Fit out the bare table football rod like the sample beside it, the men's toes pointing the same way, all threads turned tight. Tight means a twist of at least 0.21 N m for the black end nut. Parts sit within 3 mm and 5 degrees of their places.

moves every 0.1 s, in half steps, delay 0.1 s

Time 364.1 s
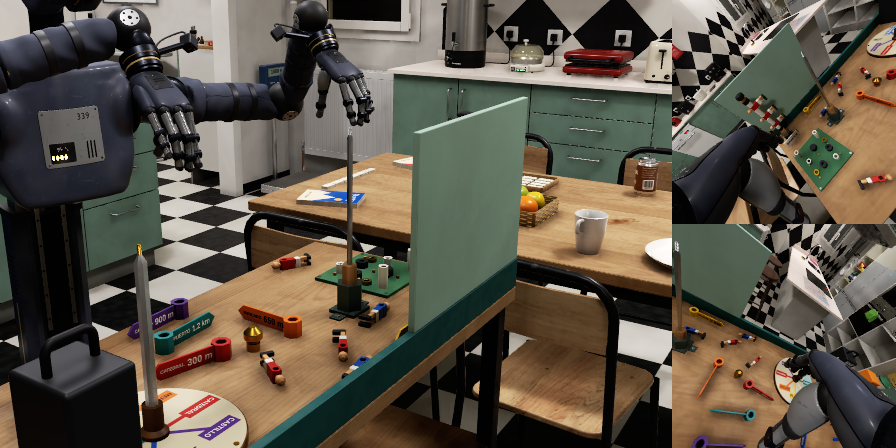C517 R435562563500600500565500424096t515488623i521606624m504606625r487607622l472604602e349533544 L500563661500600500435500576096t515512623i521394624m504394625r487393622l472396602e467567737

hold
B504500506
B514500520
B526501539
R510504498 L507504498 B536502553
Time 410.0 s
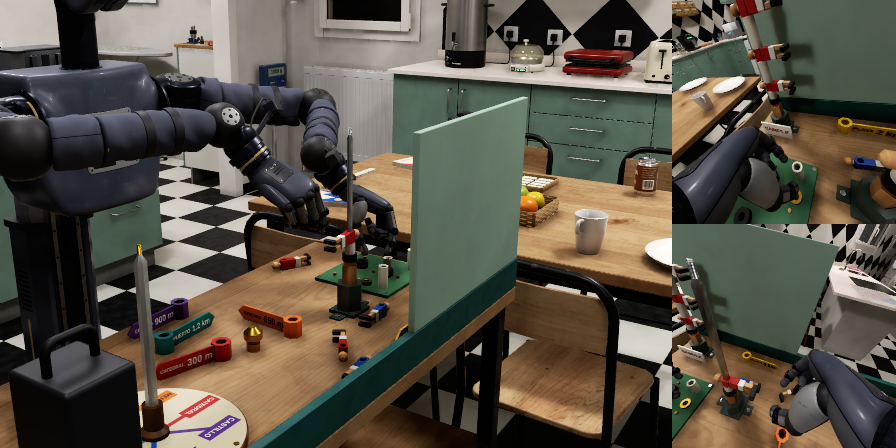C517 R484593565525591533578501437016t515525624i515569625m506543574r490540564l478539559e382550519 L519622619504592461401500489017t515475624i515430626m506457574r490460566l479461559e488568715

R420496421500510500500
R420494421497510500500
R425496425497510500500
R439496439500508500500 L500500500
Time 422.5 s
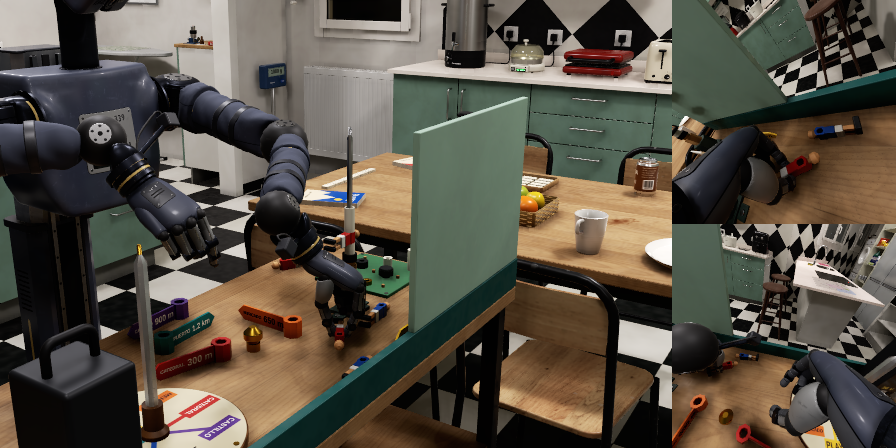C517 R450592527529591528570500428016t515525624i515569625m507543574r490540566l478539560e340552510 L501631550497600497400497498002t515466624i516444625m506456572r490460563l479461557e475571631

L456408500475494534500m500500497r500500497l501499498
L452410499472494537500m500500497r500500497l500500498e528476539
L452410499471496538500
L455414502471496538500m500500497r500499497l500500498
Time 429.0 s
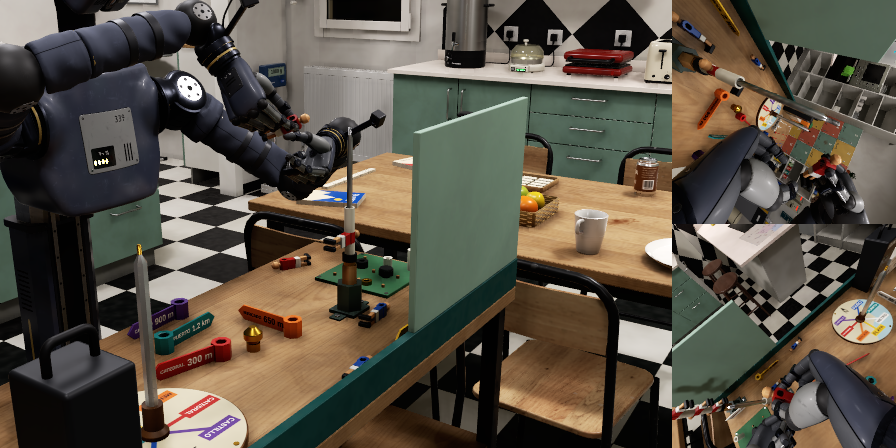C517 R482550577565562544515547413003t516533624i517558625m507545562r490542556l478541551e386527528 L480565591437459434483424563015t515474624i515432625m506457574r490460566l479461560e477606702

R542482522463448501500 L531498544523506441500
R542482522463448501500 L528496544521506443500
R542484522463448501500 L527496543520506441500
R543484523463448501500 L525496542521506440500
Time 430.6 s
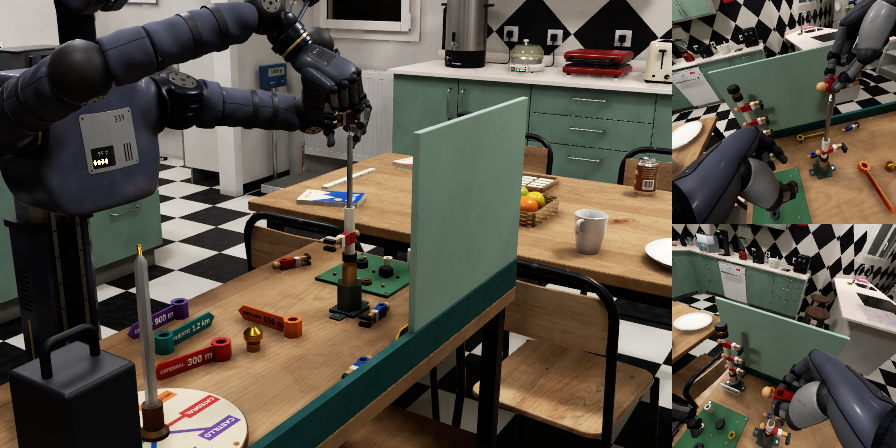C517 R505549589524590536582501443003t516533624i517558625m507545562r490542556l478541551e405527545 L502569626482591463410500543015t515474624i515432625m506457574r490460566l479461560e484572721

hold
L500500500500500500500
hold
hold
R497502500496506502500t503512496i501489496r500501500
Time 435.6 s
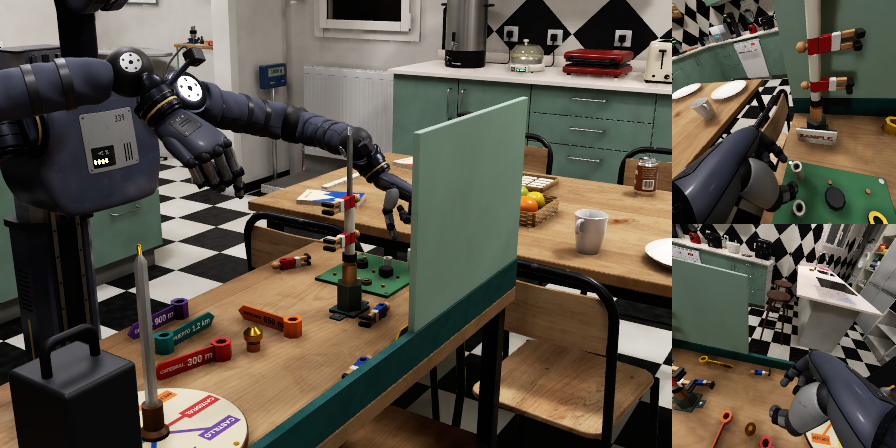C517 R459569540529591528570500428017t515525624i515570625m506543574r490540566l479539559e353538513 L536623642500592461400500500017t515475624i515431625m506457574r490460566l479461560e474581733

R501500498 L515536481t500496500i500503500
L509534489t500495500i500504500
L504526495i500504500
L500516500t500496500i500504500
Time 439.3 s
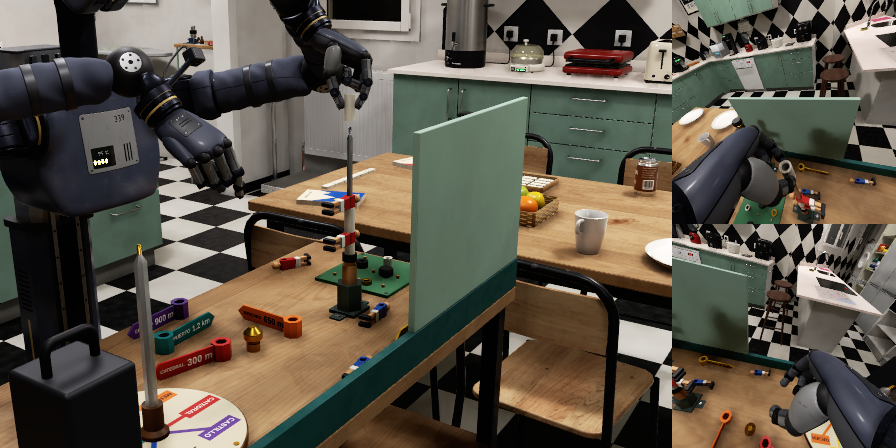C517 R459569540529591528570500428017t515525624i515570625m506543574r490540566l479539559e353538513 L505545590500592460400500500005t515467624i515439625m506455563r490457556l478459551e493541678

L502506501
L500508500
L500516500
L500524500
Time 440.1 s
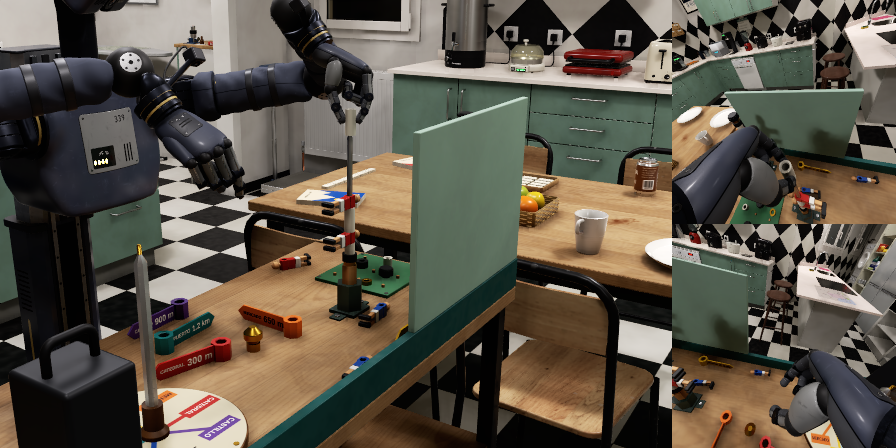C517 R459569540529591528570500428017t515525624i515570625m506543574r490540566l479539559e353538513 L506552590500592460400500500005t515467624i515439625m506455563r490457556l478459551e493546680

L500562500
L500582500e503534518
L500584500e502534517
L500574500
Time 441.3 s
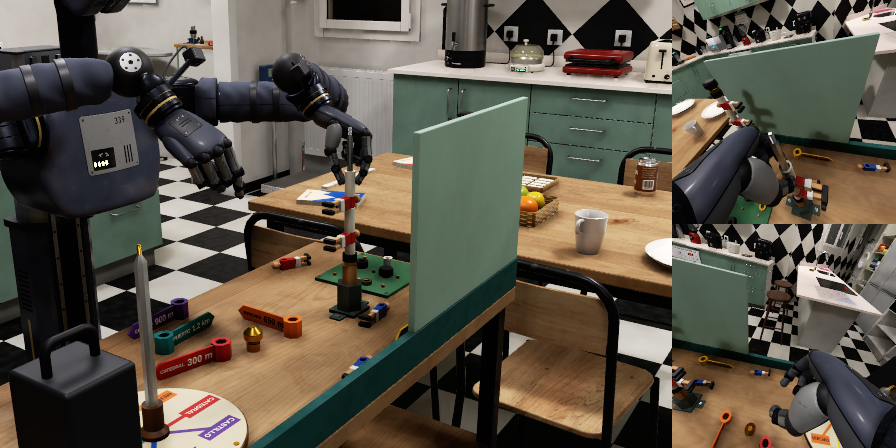C517 R459569540529591528570500428017t515525624i515570625m506543574r490540566l479539559e353538513 L505578590500592460400500500005t515467624i515439625m506455563r490457556l478459551e494559685

Lt500501500i500499500
Lt500502500i500498500
Lt500503500i500497500
Lt500504500i500496500
Lt500504500i500498500m500500501r500501501l500500501
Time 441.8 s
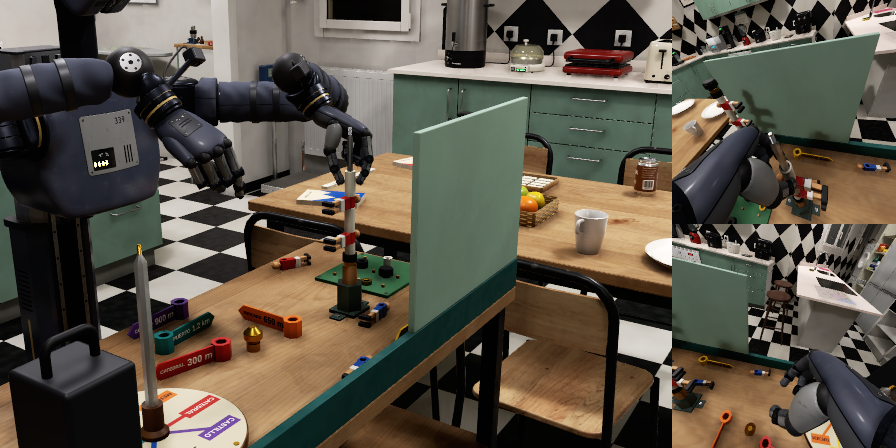C517 R459569540529591528570500428017t515525624i515570625m506543574r490540566l479539559e353538513 L505578590500592460400500500011t515471624i515435625m506455563r490457556l478459551e494559685

Lt500503500i500498500m500501505r500502504l500500503
L500498503t501502500i500498500m500502507l500501503
L500486513m500502505r500501506l501502505
L500472528t500501500m500500506r500501505l500501503
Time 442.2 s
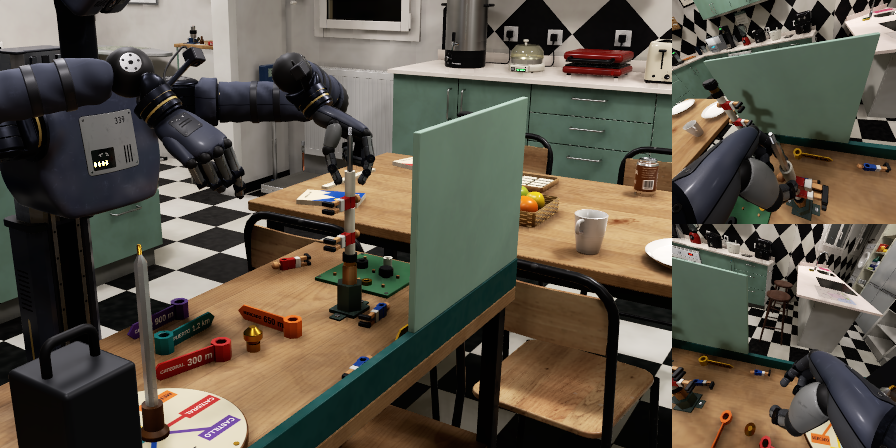C517 R459569540529591528570500428017t515525624i515570625m506543574r490540566l479539559e353538513 L506578590500592460400500500014t515474624i515432625m506457569r490459560l478459554e494559685

L497464547500502500500m500499504r500501504l500500503
L495466563500506500500i500499500m500499504r500500503l501501503
L488496571499518502500t500496500i500503500m500499501l501501502
L480532569496528505500t500500501i500501500m500500501l501501502
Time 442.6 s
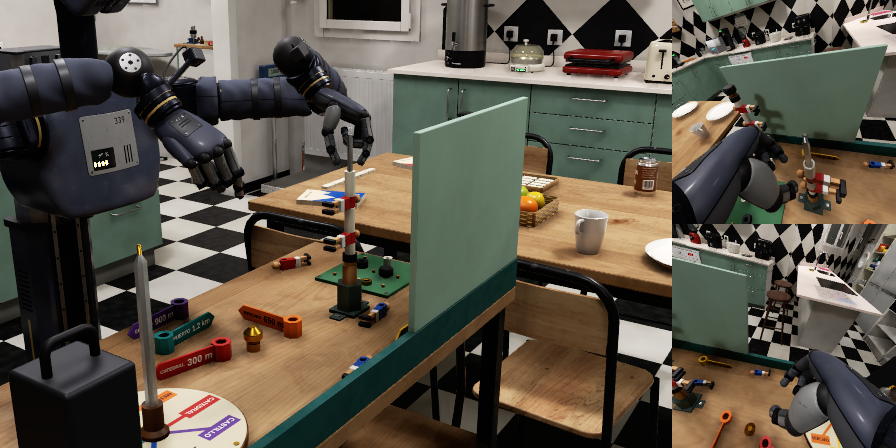C517 R459569540529591528570500428017t515525624i515570625m506543574r490540566l479539559e353538513 L505571601499592460400500503016t515474624i515431625m506457574r490460565l479461558e494557694

L475560565493536505500t500497500i500503500e464528618
L473570564495540503500t500502500i499500500
L471574564495542503500
L469576563493542505500i500499500
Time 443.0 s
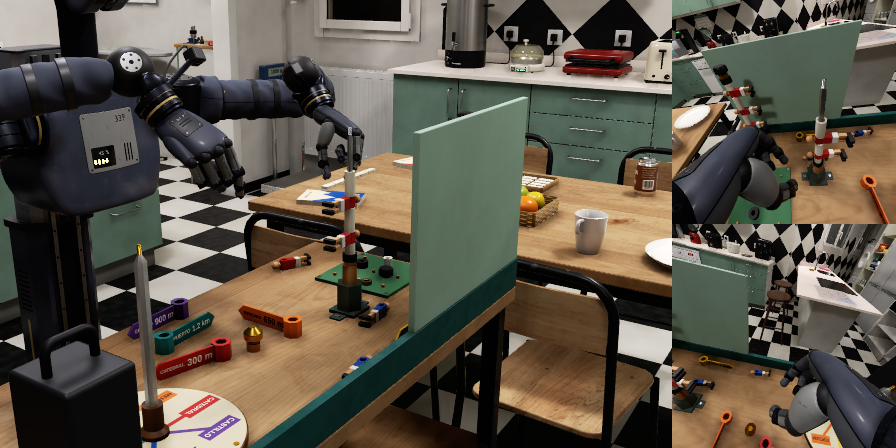C517 R459569540529591528570500428017t515525624i515570625m506543574r490540566l479539559e353538513 L499584615485590459405498530013t515473624i515433625m507457574r490460566l479461560e487562718

L472576562493542505500
L473576561493542505500
L473576561493542505500
L472576562493542505500
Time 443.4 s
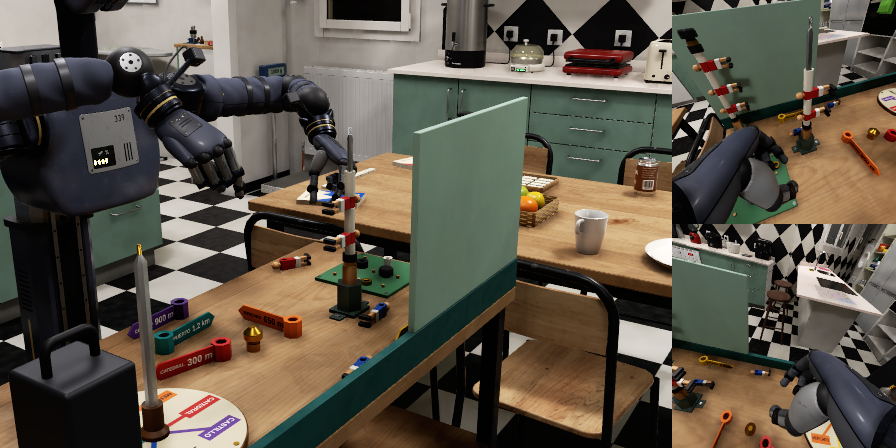C517 R459569540529591528570500428017t515525624i515570625m506543574r490540566l479539559e353538513 L492601629469587462419497558015t515474624i515432625m507457574r490460566l479461560e473562739

L472574562493542502500
L473574561493540502500
L473574558493540502500
L474570556495540503500
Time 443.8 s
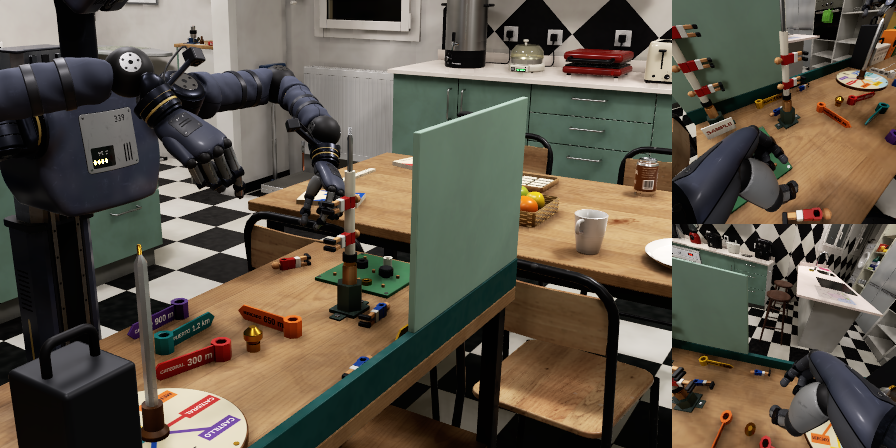C517 R459569540529591528570500428017t515525624i515570625m506543574r490540566l479539559e353538513 L486617643457585469439498580015t515475624i515432625m507457574r490460566l479461560e463558749

L479556545495534503500
L485540531496524502500
L490520515497512500500
hold
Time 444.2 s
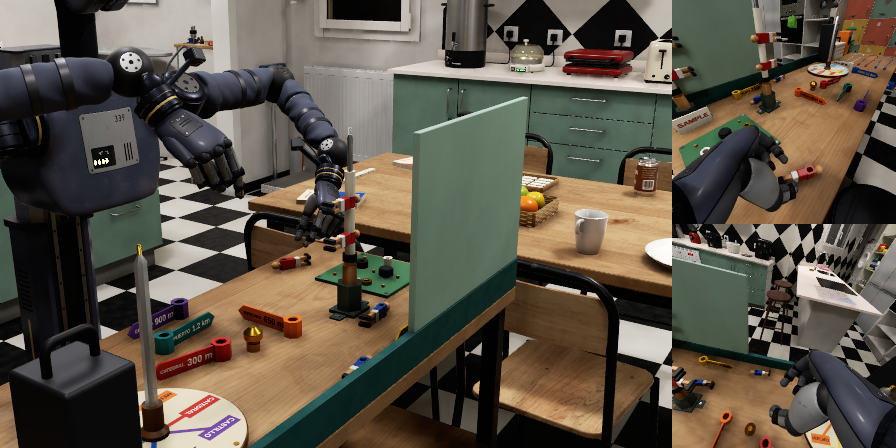C517 R459569540529591528570500428017t515525624i515570625m506543574r490540566l479539559e353538513 L481628652449583476458500591015t515475624i515432625m507457574r490460566l479461560e462558749

L498498499500502500500
L500498500
L500500500
L498502499
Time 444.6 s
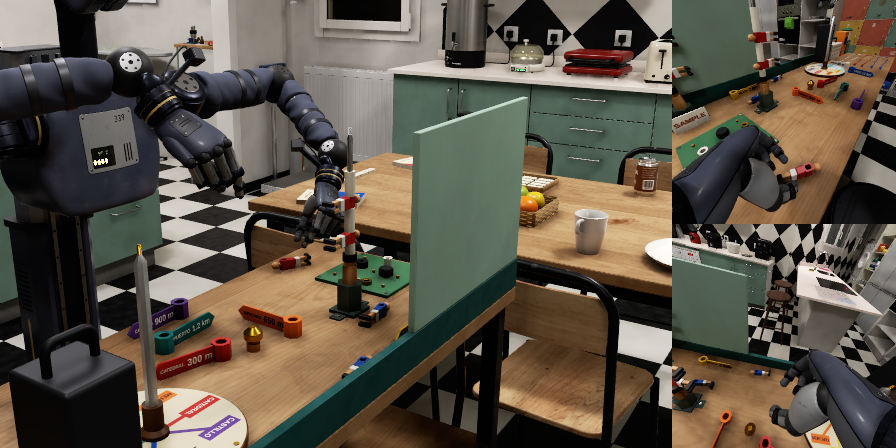C517 R459569540529591528570500428017t515525624i515570625m506543574r490540566l479539559e353538513 L481628652449583476459501591015t515475624i515432625m507457574r490460566l479461560e462558749

L495512493500498500500
L490524490500496500500
L487534484500494500500
L487536484500494500500t500496500i500503500
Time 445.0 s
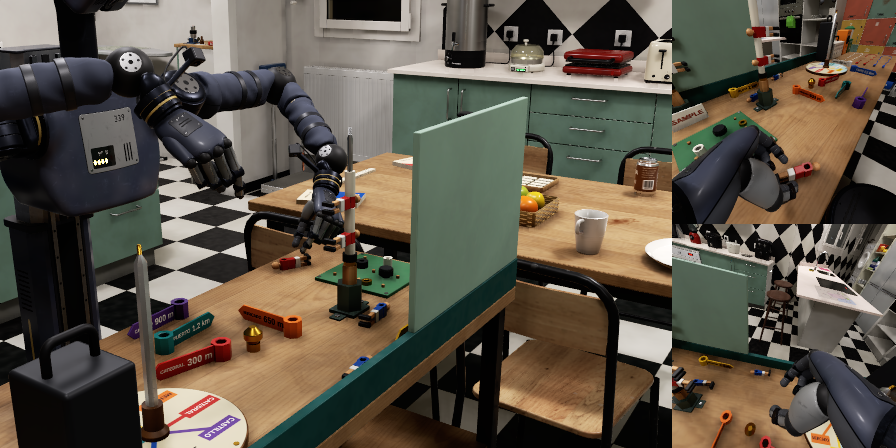C517 R459569540529591528570500428017t515525624i515570625m506543574r490540566l479539559e353538513 L480632650449583475457501590015t515475624i515432625m507457574r490460566l479461560e463559749

L490534490i500504500
L497528495501498498500t500496500
L500516500t500496500i500504500
Li500504500
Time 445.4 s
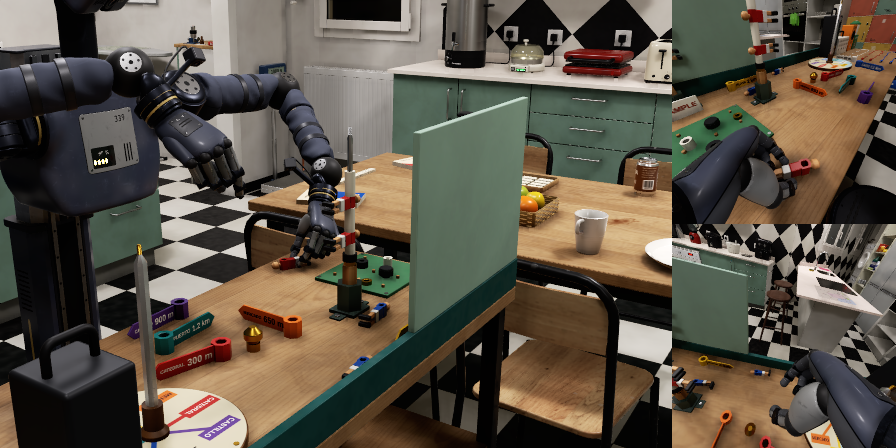C517 R459569540529591528570500428017t515525624i515570625m506543574r490540566l479539559e353538513 L478638648450583474455500589009t515470624i516436625m507457574r490460566l479461560e465562747

L500500500t500497500i500504500
Lt500497500i500504500
Lt500496500i501504500
Li501504500
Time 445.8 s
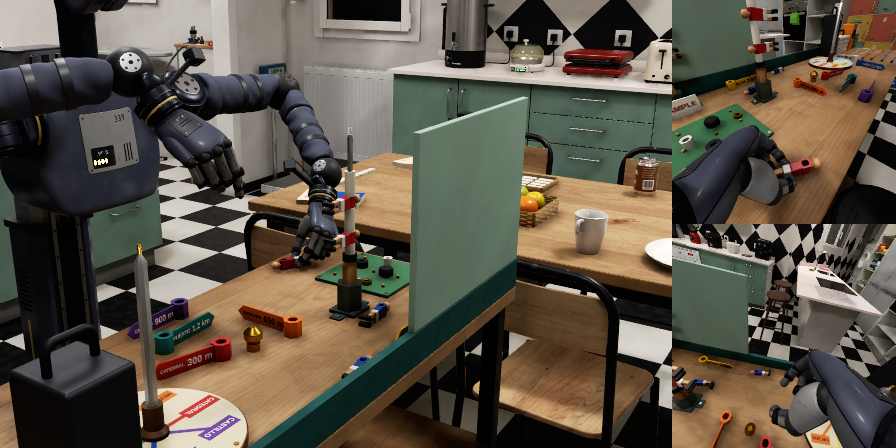C517 R459569540529591528570500428017t515525624i515570625m506543574r490540566l479539559e353538513 L478639648450583474454500589003t515467624i516440625m507457574r490460566l479461560e465562747

Lt500498499i500502499
Lt500494498i500507498m500500498r500500499l500499498
Lt501489496i502511496m500500497r500500497l501500497
Li502511496m500500497l501500497
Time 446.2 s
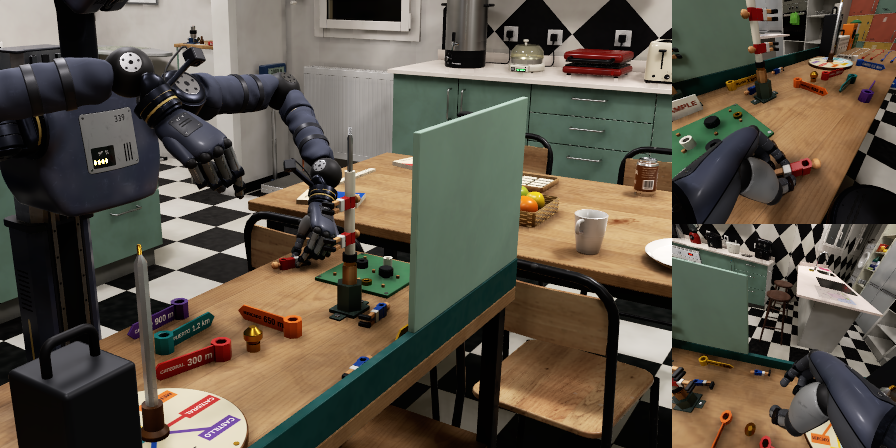C517 R459569540529591528570500428017t515525624i515570625m506543574r490540566l479539559e353538513 L478639648450583474455500589002t515466624i516442625m507457573r490460565l479461559e465562747

Lt501488497i502511496m500500497r500500497l501500497
Lm500500497r500500497
Lm500500497l500500498
R499496504507506498500 L500486500m500500497r500500497l500500498
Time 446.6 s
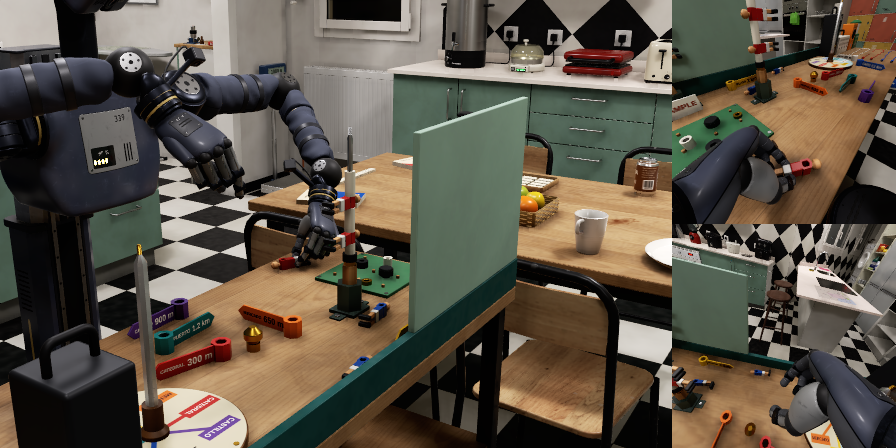C517 R459569540529591528570500428017t515525624i515570625m506543574r490540566l479539559e353538513 L478639648450583474455500589001t515465624i516442625m507456569r490460561l479461555e465562747

R500490513517512496500 L498468499
R499484523528520492500 L499444489501494508500m500500497r500499497l500499498
R499478533539528488500 L501424477503486521500
R499474538546534486500 L501412464507480532500m500500497
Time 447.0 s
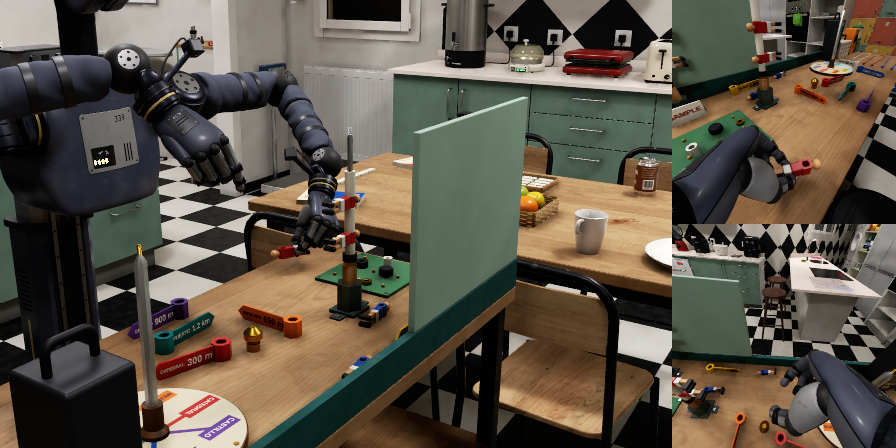C517 R459566545540583540559511420017t515525624i515570625m506543574r490540566l479539559e352538513 L478627646446579473450496587001t515465624i516442625m507456565r490459558l479460552e464560748

R500474541547536487500 L500410453511474540500m500499498r500499499l500499499
R501474543547536487500 L499410448511470546500
R501476543547536487500e502496501 L500412446512468549500
R501476543548536485500e503494503 L500412446512468549500t502488496m500499499r499499499l500499499
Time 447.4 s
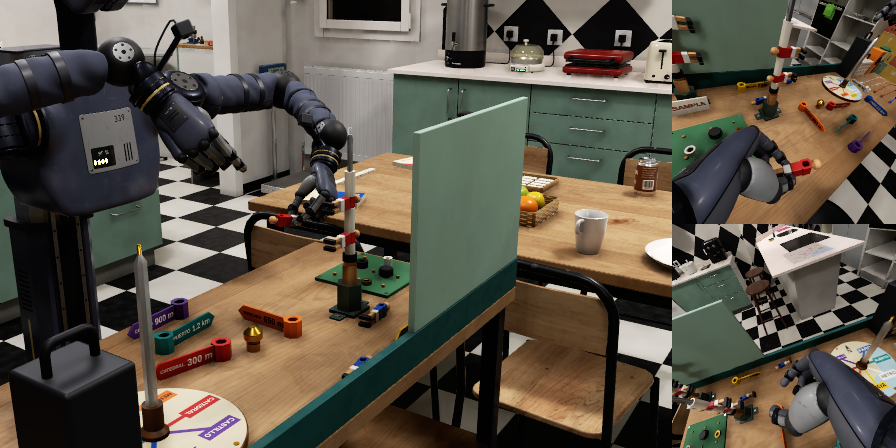C517 R460560553557564551541532414017t515525624i515570625m506543574r490540566l479539559e352539513 L478610636431565467440475576001t515465624i516442625m507455563r490458557l478459552e466561746

R500476544547536484500 L498410446510468547500e533502470
R502474545547534484500 L496410448510468547500
R502474545548534485500 L496412448510470547500
R502476545547536487500 L496414448510470547500
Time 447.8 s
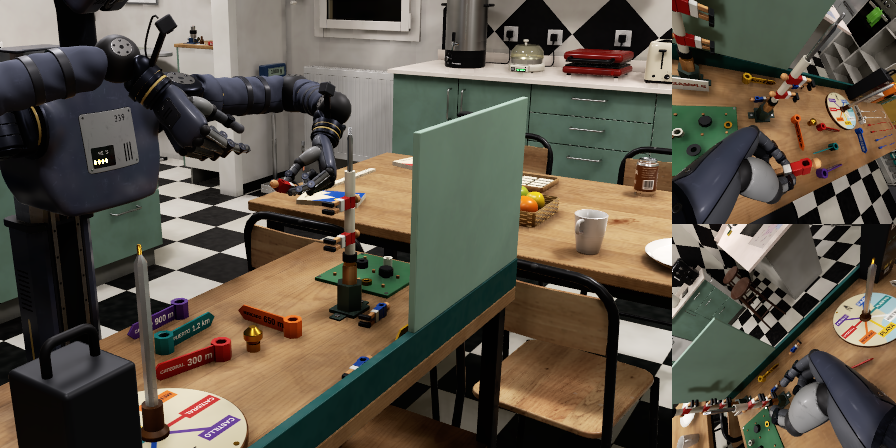C517 R461553564579535550523560423017t515525624i515570625m506543574r490540566l479539559e355538513 L476587623421539452439444556002t516465624i516442625m507455563r490458556l478458551e475563737

R502476545547536487500 L496412448510468547500
R502474548548536485500 L495410449510468547500
R501474550548536485500 L494410448511470546500
R502474548548536485500 L494410448513470547500e534476450
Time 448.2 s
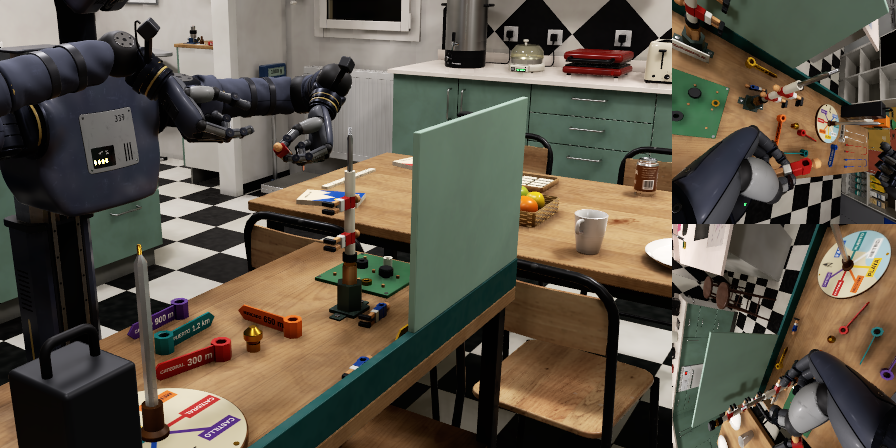C517 R462547573592513537513580441017t515525624i515570625m506543574r490540566l479539559e361536514 L476570613424519439449423539002t516465624i516442625m507455563r490458556l478458551e480562730

R505474548548536485500 L495412447512468549500
R503474549546534486500e560476528 L494412448510468547500
R503474549546534486500e563474534 L492412450509470546500
R503476541539530488500e556478533 L493424458509474539500
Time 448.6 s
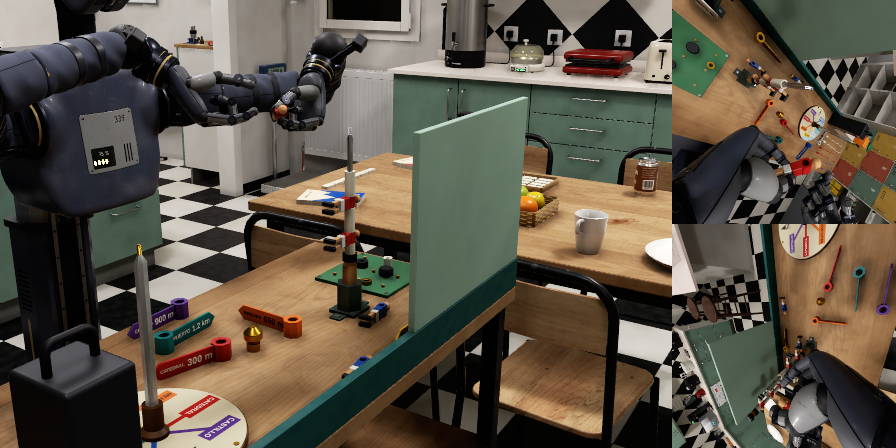C517 R463541582599494513510594468017t515525624i515570625m506543574r490540566l479539559e373533519 L475550601436501423472407522001t516465624i516442625m507455563r490458556l478458551e487556719

R503482531530522491500 L494444469507480529500
R502490517518512494500 L497468482503488518500
hold
hold
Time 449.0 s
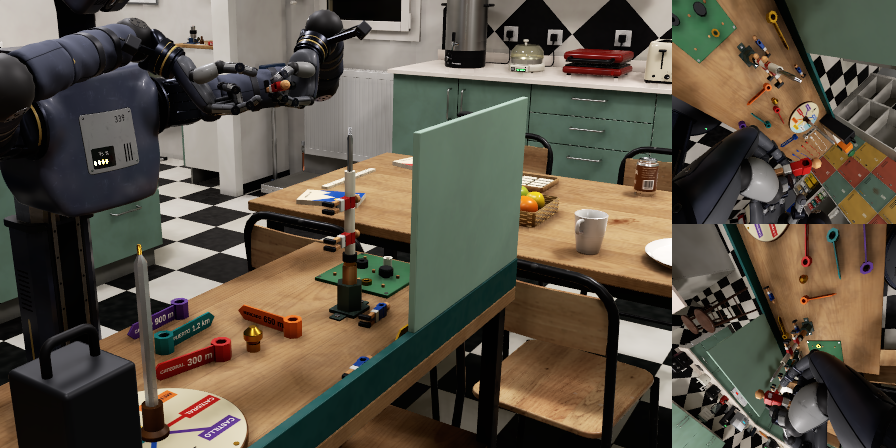C517 R464537587599487498513598485017t515525624i515570625m506543574r490540566l479539559e383529525 L474539594447493416488402516001t516465624i516442625m507455563r490458556l478458551e489551711

R500500500500500500500 L500500500
hold
R510502500497500500500
R524504499493500499500
R534504500493500499500
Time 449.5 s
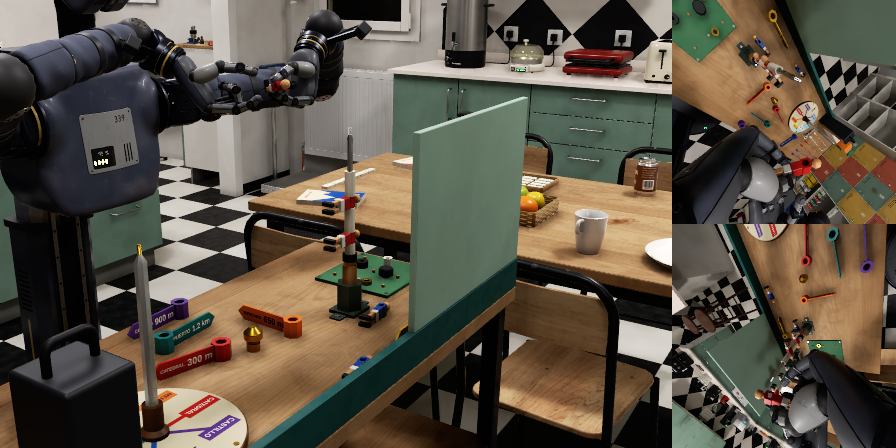C517 R464538587599487498513598484017t515525624i515570625m506543574r490540566l479539559e383529525 L474539594447493416488402516001t516465624i516442625m507455563r490458556l478458551e489551711

R537502499494500501500t500501500i500498500
R534498500t500504500i500495500
R530496499
R518498500t500504500i500495500
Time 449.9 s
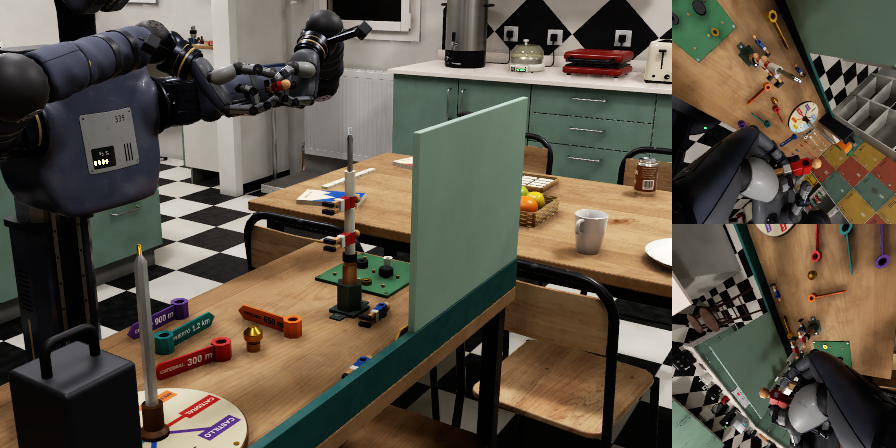C517 R473538587599486498513597480013t515527624i515567626m506543574r490540566l479539559e388530528 L474539594447493416488402516001t516465624i516442625m507455563r490458556l478458551e489551711

R507500501t500503500i500495500
Rt499503500i500495500
Rt500503500i501494500
Rt500503500i501494500
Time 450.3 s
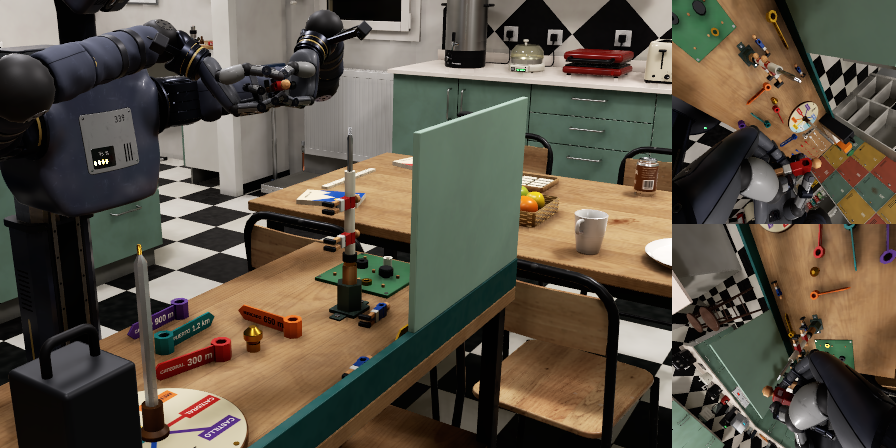C517 R475538587599487498513597480007t515530624i515562626m506543574r490540566l479539559e389530528 L474539594447493416488402516001t516465624i516442625m507455563r490458556l478458551e489551711

Rt500504500i500498500
Rt500502499i500496498
Rt501507498i501492497m500500498r500500498l500500499
Rt501511496i502487495m500500497r500500497l500500497
